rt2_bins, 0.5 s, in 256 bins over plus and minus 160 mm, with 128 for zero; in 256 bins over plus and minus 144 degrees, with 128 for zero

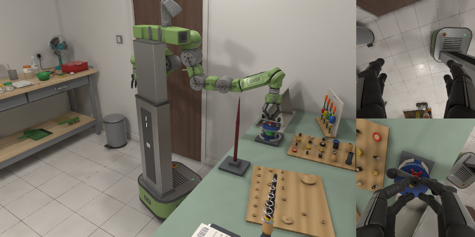R 305 -668 162, 0 0 -100, -62 79 0, 16, tips 18 -16 146, 18 16 146, -18 13 145, -18 -11 145. L 36 471 124, 0 0 -100, 0 -100 0, 126, tips 18 74 147, 18 -74 147, -18 -74 147, -18 74 147. Base. Camera -1017 -1483 820, 55 73 -41, 79 -61 -3

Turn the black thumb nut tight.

0 130 114 127 128 128 77 254 128 129 129 128 128 128 128 128 128 128 128 128 128 128 128 128 128 128 0 128 128 128 128 128 128 128 128 128 128 128 128 128 128 128
